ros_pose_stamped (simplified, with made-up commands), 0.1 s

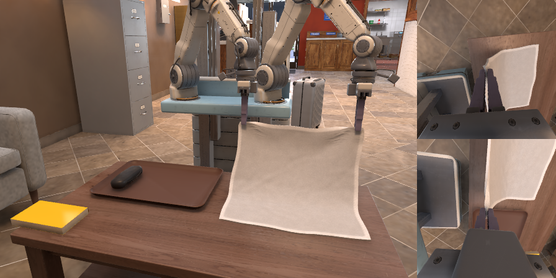R 513 117 229, 9 0 -100, 100 0 9, 4. L 511 479 229, 9 0 -100, 100 0 9, 4. Camera 1528 287 500, -91 -27 -31, -28 96 -2
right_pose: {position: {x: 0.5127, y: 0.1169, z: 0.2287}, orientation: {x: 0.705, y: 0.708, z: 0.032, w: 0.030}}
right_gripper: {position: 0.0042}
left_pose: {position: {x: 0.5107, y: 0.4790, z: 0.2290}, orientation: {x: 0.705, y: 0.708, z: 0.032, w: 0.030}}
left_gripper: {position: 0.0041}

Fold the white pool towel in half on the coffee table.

right_pose: {position: {x: 0.5488, y: 0.1158, z: 0.2316}, orientation: {x: 0.705, y: 0.708, z: 0.026, w: 0.023}}
right_gripper: {position: 0.0000}
left_pose: {position: {x: 0.5465, y: 0.4794, z: 0.2319}, orientation: {x: 0.705, y: 0.708, z: 0.026, w: 0.027}}
left_gripper: {position: 0.0000}
